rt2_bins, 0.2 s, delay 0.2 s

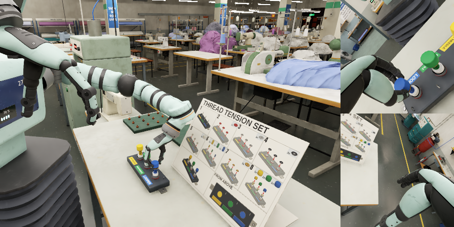R 468 -310 1224, 0 0 -100, 100 0 0, 81, tips 13 -10 103, 18 89 104, 3 90 105. L 505 89 882, -2 -2 -100, 80 61 -3, 18, tips 12 -24 104, 20 -55 105, 5 -55 105. Base. Camera 664 -575 1336, -14 92 -37, 99 15 -1

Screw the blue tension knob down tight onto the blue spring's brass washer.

0 128 128 128 128 128 128 0 128 128 128 128 128 128 128 128 128 127 128 128 129 128 204 183 128 129 128 128 127 128 128 127 128 128 128 128
